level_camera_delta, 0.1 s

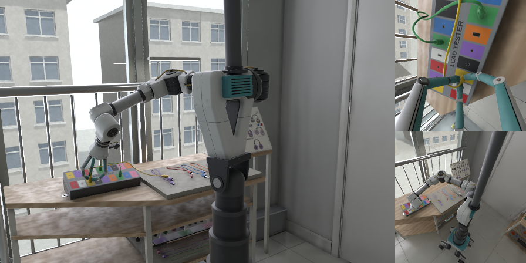R -473 454 1381, -42 82 38, 20 49 -85, 6, tips 0 -6 198, 13 8 198, -7 2 198. Base. Camera 533, 0 18 98, 100 1 0

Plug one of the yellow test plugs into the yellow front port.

R500500501500500500509t500489501i502500501m493506501 B500500500
